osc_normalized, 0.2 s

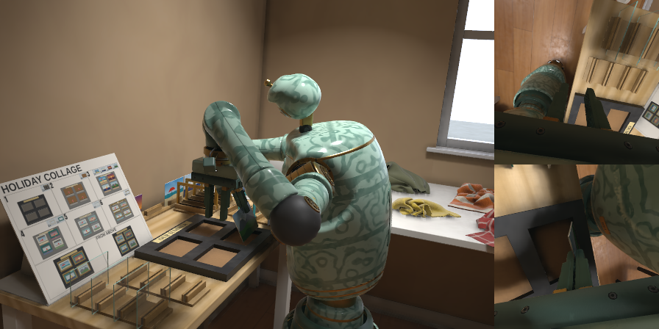R 306 -40 108, -44 5 -90, -86 26 44, 1. L 325 371 236, 1 0 -100, 96 -29 0, 26. Base. Camera 152 1371 605, 11 -96 -24, -99 -12 6

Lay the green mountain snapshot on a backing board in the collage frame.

[-0.004, 0.006, -0.038, -0.006, -0.008, 0.011, 1.00, 0.000, 0.000, 0.000, 0.000, 0.000, 0.000, 0.53, 0.000, 0.000, 0.000]
